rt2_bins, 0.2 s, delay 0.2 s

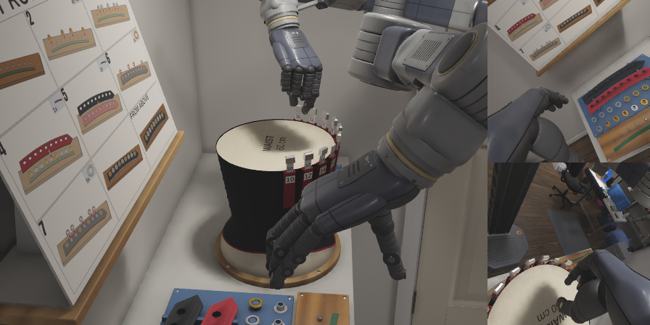R 497 -136 330, 10 1 -99, -59 81 -5, 11, tips 15 28 124, 15 66 126, 6 43 73, -10 41 65, -21 39 59. L 430 393 363, 0 0 -100, -100 0 0, 96, tips 15 12 123, 21 -106 124, 4 -106 125, -13 -107 122, -28 -104 102. Base. Camera 445 861 728, 14 -87 -46, -99 -14 -5

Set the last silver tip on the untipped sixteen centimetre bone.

0 149 92 125 132 122 101 225 128 128 128 128 128 128 128 128 128 128 128 128 128 128 128 128 128 128 128 128 128 0 128 128 128 128 128 128 128 128 128 128 128 128 128 128 128 128 128 128
